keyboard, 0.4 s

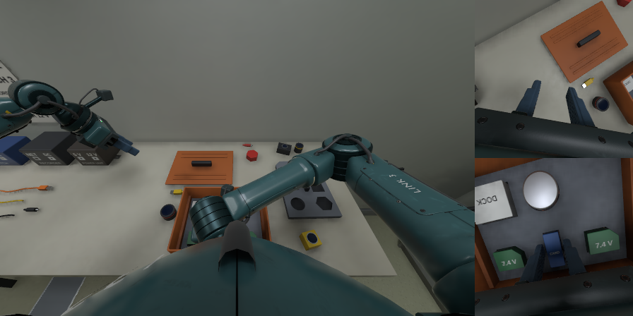R -42 466 148, 1 98 18, 100 -1 0, 32. L -332 330 366, 30 90 30, 71 -1 -70, 43. Base. Head 0 46. Camera 497, 0 72 70, 100 0 0

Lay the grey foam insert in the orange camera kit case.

R> r8 z7
